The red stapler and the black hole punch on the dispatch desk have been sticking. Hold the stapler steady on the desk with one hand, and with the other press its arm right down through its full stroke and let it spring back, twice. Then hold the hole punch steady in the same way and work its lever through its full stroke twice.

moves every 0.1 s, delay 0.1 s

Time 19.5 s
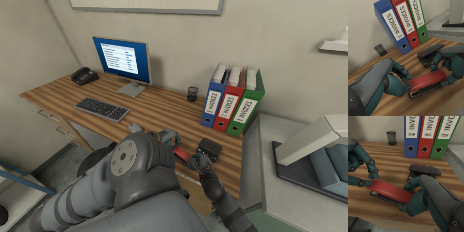C544 R523644317454582534560500580027t515524624i524566626m506566625r490540566l479539560e558598219 L503631331531595502442521422005t515465625i524444626m506447626r490459566l479461560e433590259

Rt500504499i500495499m500498499 Lt500495500
R500501499500501499500t501510498i499492499m500496498r500501498l500500498 Lt500495500
Rt501515496i499491498m500495497r500500497 Lt500497499i499503499m500502499
R500500499500500500500i499494498r500500497l501500497 Lt501494498i499504499m500503498r500500499l500500499
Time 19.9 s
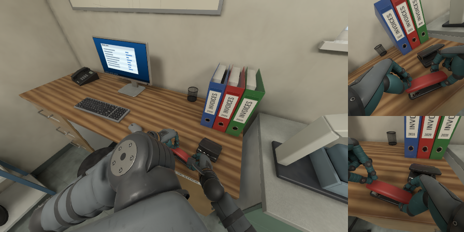C544 R523645317454582535560500580025t515524624i524564626m506564625r490540565l479539559e557599218 L503630331531595502442521421000t515460625i524449626m506449626r490459566l479461560e433590260

Rt501514497i499493498m500494498r500500497 Lt501491496i499505498m499505497r500500497l501500497
Rr500500497l501500498 Lt500496499i500502499m500502499
Rr500500497l500500498 Lr500500497l501499497
Lr500500497
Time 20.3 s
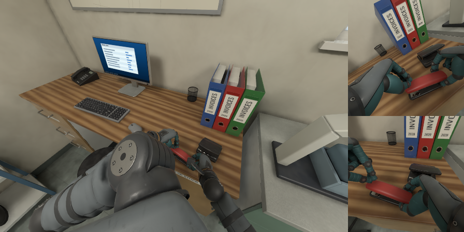C544 R523645317454582535560500580023t515525624i524564625m507564625r490540562l479539556e557599218 L503630331531595502442521421000t515458624i524450625m506450625r490459563l479461557e433590260

Rr500500497l500500498 L499505498r500499498l500499498
L498513497500501500500
Rr500501497l500501498 L497517498
L497515498
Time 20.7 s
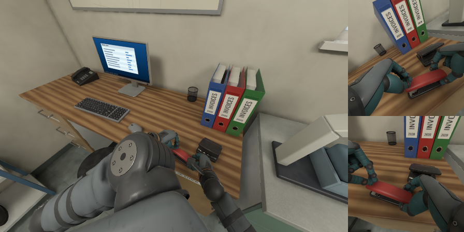C544 R523645317454582535560500580023t515525624i524564626m507564625r490540559l479539554e557599218 L503633331532595502441521422000t515459624i524450625m507450625r490459561l479460555e433590259

L498514498499500500500t502485494i498507497m499507496
Ri499492498r499501499l500501499 L499514499t503474487i496514494m498514492r499500499
L499514499t504468482i495516492m498517490r499499498l500499498
L499513498r500500497
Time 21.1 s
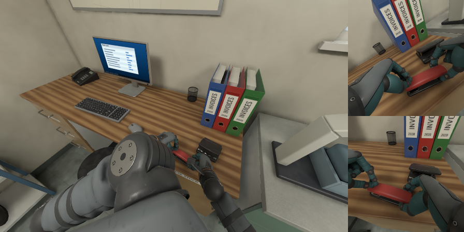C544 R523645317454582535560500580023t515526624i524564626m507564625r490541557l479541552e557599219 L503637332532595502441522422000t516455623i525451625m507450625r490459561l479460555e434590260

Rr500502499l500501499 L498512498t504474485i494512494r500499497l500499498
L497512497i495513493m499514493l500499498
Li497515493r500499498
Li497516492
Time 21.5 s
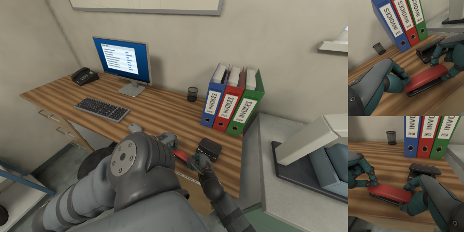C544 R523645317454582534560500580023t515526624i524564626m507564625r490543556l478542551e556599219 L502638333533594503441523422000t514451621i522451625m505451623r490458557l478459552e434591260

Li495513493r500499499l500500499
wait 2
L499513496
L499514496
Rt502511498i499493498m499495498
Rt501509498i499494498 Lt503482491i496510495m499511495r500499498l500499498
Lt501491495i498505498m498507498
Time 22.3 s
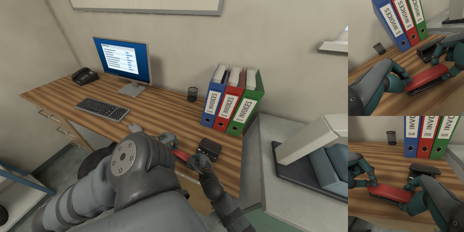C544 R523645317454582534560500580024t515526624i524564626m507564625r490543556l478542551e557599219 L502638333532594504441523423000t515451621i524453624m506451623r490457556l478458551e434591260

Rm500496499 Lt500499499i500501500m500503501r499499498
L498513496t500506501i502497502m502498503
L500505495t501500499i500500501m501501501r500501502l501501502
L501494494t502487494i497508497m500507498r500502503l501502504
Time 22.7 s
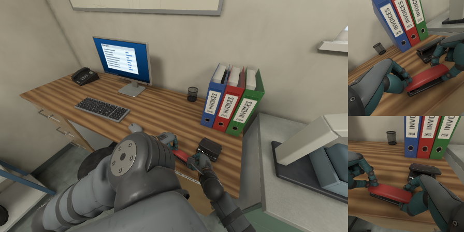C544 R523645317454582534560500580024t515525624i524564626m506564625r490543556l478542551e557599219 L502638333533594504441523422000t515452621i524452625m505452623r490456554l477457549e434591260

Rt502511498m499495499 L502485494t503475486i495515492m499513493r500501503l501501503
Rt502513497i500493498 L502482494t504475486m500514493r500500501
R500500499t503515497m500495498 L501488496r500499499l500500499
Ri499493498 Lt505475487i498516492l500500499
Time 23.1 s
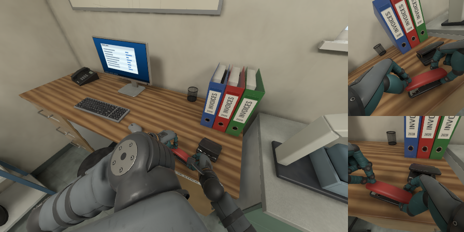C544 R523644317454582534560500580024t515525624i524563625m506563625r490543556l478542551e556599218 L502632331531595501441521422000t514452621i520451625m506451624r490458557l478459552e432589259

Lm498514492
Rt502514497 Lt505475486
L500501498t503480488i496512494m498512493r500499498l500499499
L500507499t501488493i497507497m498508496l500499498
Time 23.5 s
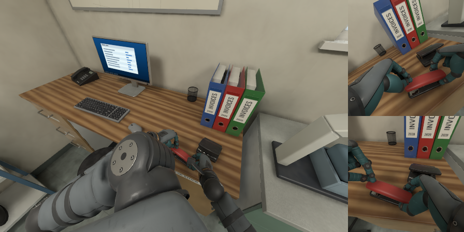C544 R523645317454582535560500580023t516525624i524564625m507564625r490543556l478542551e557599218 L503631331532595501441521422000t516450621i525453624m506452624r490457556l478459551e432588259

L499513500t499496497i498502500m498504499r500499498
L499514500t497504500i499498501m499500501r500499498l500499498e504506500
L498514499t498508502i500498501m501497503r500500501l501500501e504505499
L498514498r500501503l501501503e503504500
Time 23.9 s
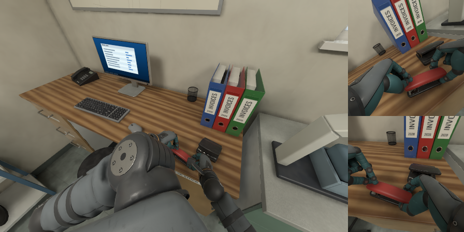C544 R523645317454582535560500580023t516525624i524564625m507564625r490543556l478542551e557599218 L503635332532595502441521422000t515451620i525451625m504454623r490456554l477457549e433590259

L499514498m500496503r500502504l501502504e502503501
L499513498r500502504l501502504e501503501
L499512498t498505501i500499500e501503501
L499511497r500501502e501502500
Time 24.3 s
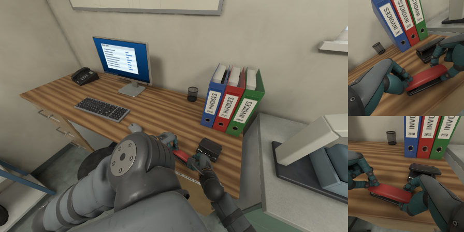C544 R523645317454582534560500580023t516525624i524564626m507564625r490543556l478542551e557599219 L502638332532595502441522422000t516453620i526450626m505454622r490458558l478459553e434591260

Rt501511497i499493498 L498511497m499494504e502502500
Rt500509498i500494499m499496499 L498511497t500493497i499504498m499500501r500500501l500500501
Lt502481491i496510495m499505498
L498511497t503476487i495513493m499509496r500499498l500499499
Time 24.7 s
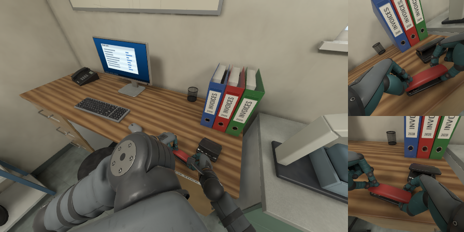C544 R523645317454582534560500580024t516525624i524564626m506564625r490543556l478542551e556599219 L503638333533595503441522422000t515453620i525452625m504455621r490459560l478460554e434591260

Ri499494498 Li494512494m500507497l501499498
L498509496t504479489i497509496l500500498
L497502496t504491495i502503498m500492504r500501501l501501501
L498492495t502516503i503483502m502475508
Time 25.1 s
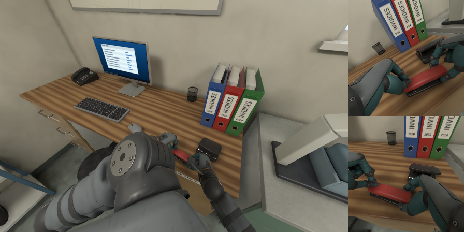C544 R523645317454582534560500580024t516525624i524564626m506564625r490543556l478542551e556599219 L503638333533594503441523422000t513451620i520453624m505462617r490458558l479459553e434591260

Rt501511498 L501483494t500537505i501473501m502461508r500502507l500501506
Rt501513497i499494498 L502478495t500539506i501473501m501462508l500501505
L501479498i500478499
Ri499493498m500495498 L500484498i499489499m500490500l500500502
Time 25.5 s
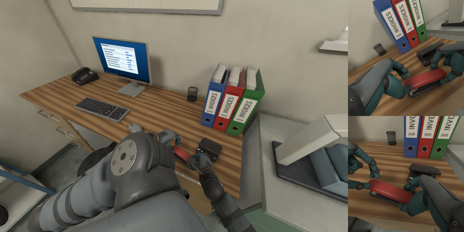C544 R523644317454582535560500580024t515525624i524564625m506564625r490543556l478542551e557599218 L503630331532595501441521422041t515481625i524426626m507424625r490460565l479461558e432588260

L500492498r500500501
L500498498500501500500m500498500
Rt501513497
Rt501514497
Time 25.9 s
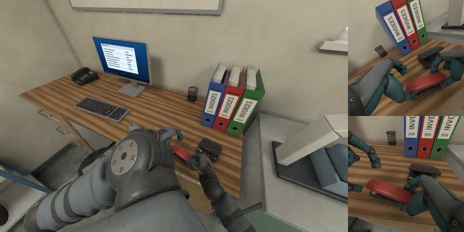C544 R523644317454582535560500580024t515525624i524564625m506564625r490543556l478542551e557599218 L503627331532595501441521422054t515487624i523419625m507419625r490460566l478461560e431588260

Rt501510498i499494499m500496499
Rt500503500i500498500m500499500 L501500498499500501500
Rt500499500i500501500m500501500 L503500498497501502500
Rt500499500m500501500 L506500496496502503500
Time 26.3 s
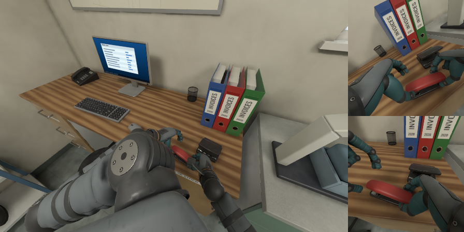C544 R523644317454582535560500580025t515524625i524564626m506564626r490543556l478542551e557599218 L503627331531595499440519422054t515487624i523418625m506418625r490460566l478461560e431588261

R500499498t500498500i500502500m500502500 L508502494495502504500
R505491493t500498500i500503500m500503500e504501494 L510502492495502504500
R511483488t500495500i500507500m500507500r500499501l500499501e508502487 L511502492495503504500
R516479483t500490500i500513499m500512500r500499502l500500503e514498484 L512503491495503504500
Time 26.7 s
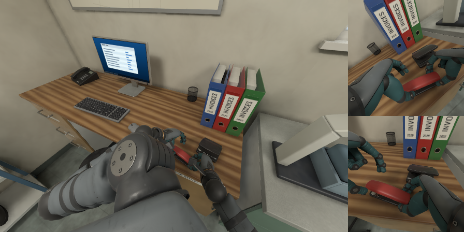C544 R526641314454582535560500580033t515521625i524569626m506569626r490543556l478542551e559599215 L508628327524597490436508424054t515487624i523418625m506418625r490460566l478461560e432590269

R520478478t500490500i499512499m500511500r500498506l500499504 L512503491495502504500
R521482475t500495500i500507500r500499504l501498506 L510502492495502503500e507510515
R520488473t500500499r500497504 L509502493495502503500e509511513
R517493476500499500500t500502500r500498503l500499502 L506501495496502503500e509510510
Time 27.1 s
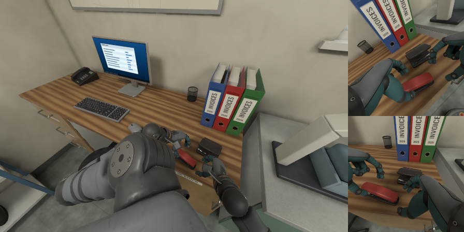C544 R534633306454582535560500580052t515512625i524580625m506579626r490541561l478540556e565597208 L512629325519597483434500425054t515487624i523418625m506418625r490460566l478461560e433593274

R512497481i500499500r500499503l500500502 L503501497498501503500e508508507
R506499490
R501500496
Rr500501502
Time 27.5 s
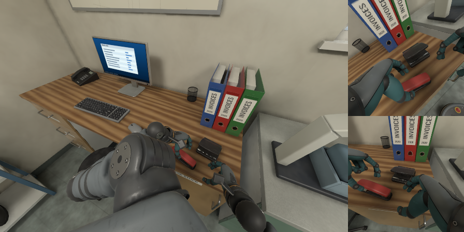C544 R538633300454582534560500580050t515514625i524579626m506579626r490539564l478540559e570595200 L513630324515597480433495426054t515487624i523418625m506418625r490460566l478461560e436597277

Rl501499501
R499500499 L500499498
hold
R499500499
R499501499
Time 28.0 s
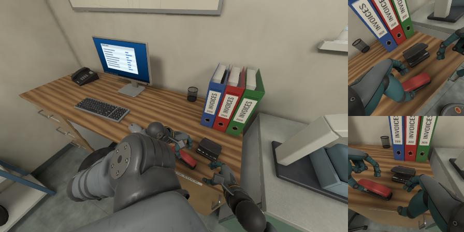C544 R538633299454582534560500580050t515514625i524579626m506579626r490540566l479539560e570595200 L513630324515597480433495426054t515487624i523418625m506418625r490460566l478461560e436597277

hold
hold
hold
L500508498503498501500t500495500i500505500m500505500
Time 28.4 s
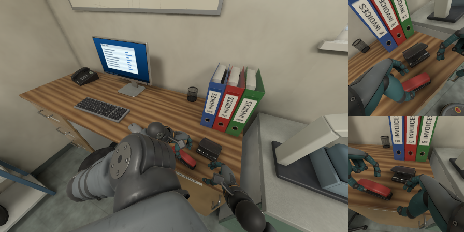C544 R538633300454582534560500580050t515514625i524579626m506579626r490540566l479539560e570595200 L513630324515597480433495426054t515487624i523418625m506418625r490460566l478461560e436597277

L500516497506496503500
L500518497507495504500t500495500i500505500m500505500
L500517497507496503500t500496500i500505500m500505500
L500510497505498502500t500496500i500504500m500505500
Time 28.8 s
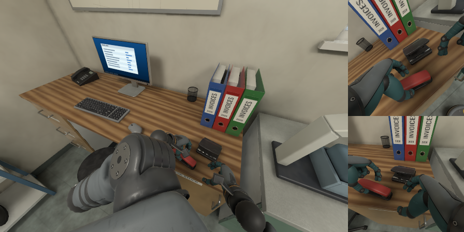C544 R538633300454582534560500580050t515514625i524579626m506579626r490540566l479539560e570595200 L513638323512599490438499422043t515482625i523424625m506424625r490460566l478461560e439600269

L500503498t500496500i500504500m500505500
Lt499496500i500504500m500505500
Lt499496500i500504500m500505500
Lt500496500i500504500m500499500
